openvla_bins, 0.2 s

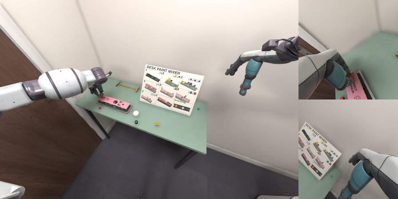R 393 -85 451, 0 67 74, 16 -73 67, 119, tips 21 -14 152, 30 130 154, 6 130 155. L -410 -36 815, 1 69 73, 93 26 -25, 7, tips 23 -40 152, 24 -78 155, 9 -56 87. Base. Head 9 48. Camera 645, 0 -67 -74

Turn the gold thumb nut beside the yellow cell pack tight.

128 128 128 128 128 128 255 128 128 128 128 128 128 128 128 128 128 128 128 128 128 128 0 125 127 128 131 130 128 128 128 128 128 128 128 128 128
